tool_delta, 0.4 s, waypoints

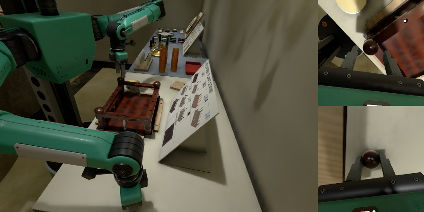R -54 495 221, 0 100 0, -25 0 97, 38. L -185 369 797, 0 100 1, 58 0 -82, 56. Base. Camera 514, 3 58 81, 100 -5 0

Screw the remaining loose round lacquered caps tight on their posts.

R484542468500500431490 L500500500 B500500500
